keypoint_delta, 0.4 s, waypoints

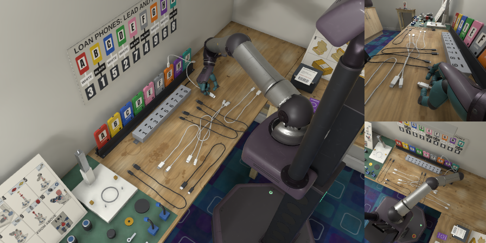R 150 1151 1164, 36 85 -39, -73 0 -68, 15, tips 17 26 106, 17 68 108, 6 44 74, -10 40 66, -21 39 60. Base. Camera 1168, 0 76 65, 100 0 0

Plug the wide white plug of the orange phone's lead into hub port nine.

R497510502502500498493500494t499500500i500500500m500500500r500500500l500500500
